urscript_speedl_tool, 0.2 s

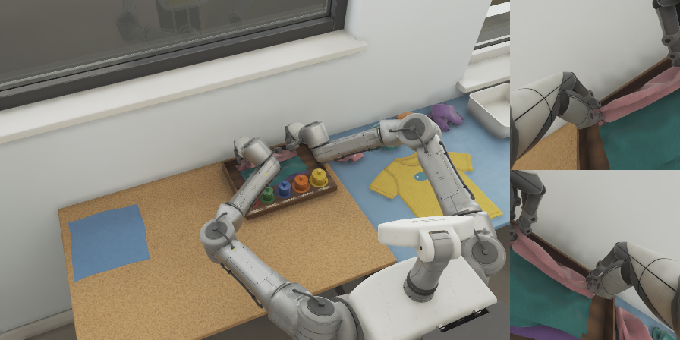R 117 1252 1292, -7 98 16, -37 -18 91, 0, tips 17 44 133, 26 53 135, 3 49 134, -11 49 131. L -52 1262 1236, -7 98 17, 37 18 -91, 0, tips 17 -41 135, 25 -52 135, 9 -55 137, -12 -51 132. Base. Camera 1338, -1 73 68, 100 2 0

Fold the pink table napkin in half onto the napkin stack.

speedl(in_tool([-0.002, -0.036, 0.028, 0.09, -0.01, 0.00]), a=5) # right
rq_move(255) # right
set_thumb([0.000, 0.000, 0.000]) # right
set_index([0.000, 0.000, 0.000]) # right
set_middle([0.000, 0.000, 0.000]) # right
set_ring([0.000, 0.000, 0.000]) # right
speedl(in_tool([-0.001, 0.021, 0.020, -0.08, -0.01, 0.00]), a=5) # left
rq_move(254) # left
set_thumb([0.000, 0.000, 0.000]) # left
set_index([0.000, 0.000, 0.000]) # left
set_middle([0.000, 0.000, 0.000]) # left
set_ring([0.000, 0.000, 0.000]) # left
set_base([0.000, 0.000, 0.00])
